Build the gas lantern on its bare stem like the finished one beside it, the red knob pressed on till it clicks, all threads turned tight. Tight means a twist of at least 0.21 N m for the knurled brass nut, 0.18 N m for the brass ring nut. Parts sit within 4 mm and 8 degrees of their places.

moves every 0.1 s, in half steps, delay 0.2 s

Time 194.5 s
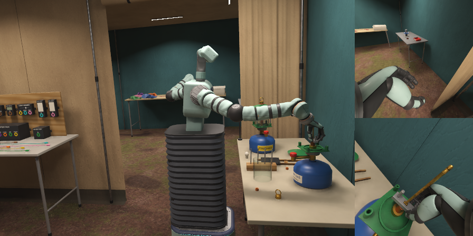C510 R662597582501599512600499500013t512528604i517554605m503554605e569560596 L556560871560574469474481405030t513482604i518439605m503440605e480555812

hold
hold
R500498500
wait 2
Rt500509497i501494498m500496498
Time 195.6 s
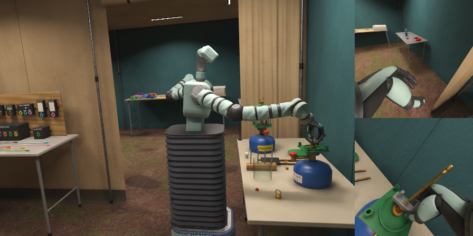C510 R662597582501599512600499500016t512526605i518555605m503555605e569560596 L556560871560574469474481405030t513482604i518439605m503440605e480555812

R480436485502494499500t500493500i500506500m500506500
R462430473502490503500i500505500m500504500
R437454461504486502500i500502500
R414490457506484501500t501498500
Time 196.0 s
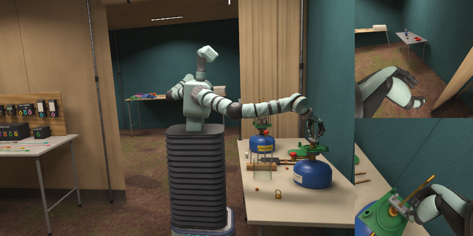C510 R659587579500599513600499503024t512522605i517559605m503559605e567554593 L556560871560574469474481405030t513482604i518439605m503440605e480555812

R408532469506484501500t501499500
R412562486504484499500
R416578498504486499500i500500501
R419584503504490499500
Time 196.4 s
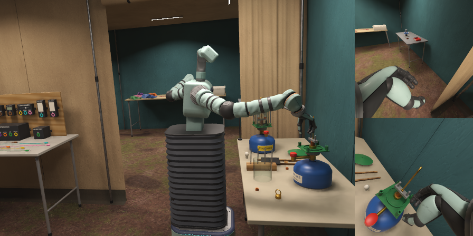C510 R641588572498599516599499515028t513519605i517560605m503560605e551558587 L556560871560574469474481405030t513482604i518439605m503440605e480555812

R419584503502492499500
R417582504500494497500
R416580505499496498500
R416578505497498500500e422522508
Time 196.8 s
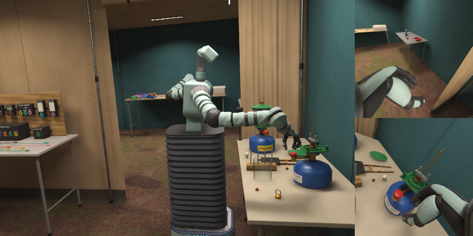C510 R623607572499599517597497522029t513519605i517560606m503560605e532566586 L556560871560574469474481405030t513482604i518439605m503440605e480555812

R417578504494500499500e425520511
R417578504493500500500
R420578504491502501500
R426576505491502501500
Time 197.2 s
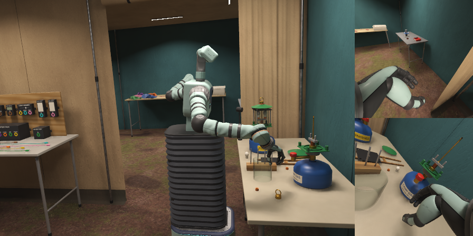C510 R604625573500599514597497523029t513519605i517560606m503560605e515571589 L556560871560574469474481405030t513482604i518439605m503440605e480555812

R442566504492502503500
R458554503495502503500
R477538502
R491522501498500501500
